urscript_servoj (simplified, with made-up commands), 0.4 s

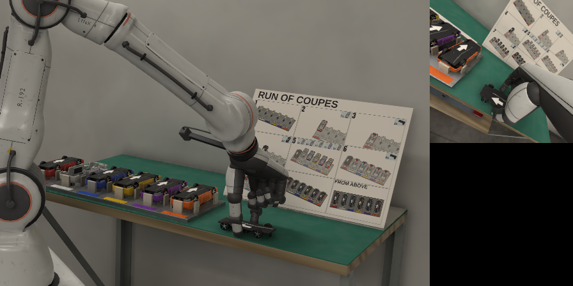R joints 18 2 123 37 43 -92, 558 -40 12, 1 1 -100, 88 48 1, 35, tips 21 28 177, 21 106 178, 9 62 105, -14 57 94, -30 55 85. Torso joints 346. Base. Camera -260 -1224 497, 51 83 -21, 86 -51 5
servoj([0.3081, 0.0347, 2.1547, 0.6384, 0.7422, -1.6009])
rq_move(189)
set_thumb([0.021, 0.028, 0.177])
set_index([0.021, 0.106, 0.178])
set_middle([0.009, 0.062, 0.105])
set_ring([-0.014, 0.057, 0.094])
set_little([-0.030, 0.055, 0.085])
set_torso([0.346])
set_base([0.000, 0.000, 0.0000])

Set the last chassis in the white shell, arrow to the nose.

servoj([0.3095, 0.0355, 2.1561, 0.6435, 0.7397, -1.6070])
rq_move(210)
set_thumb([0.022, 0.037, 0.177])
set_index([0.021, 0.096, 0.178])
set_middle([0.008, 0.062, 0.105])
set_little([-0.030, 0.056, 0.085])
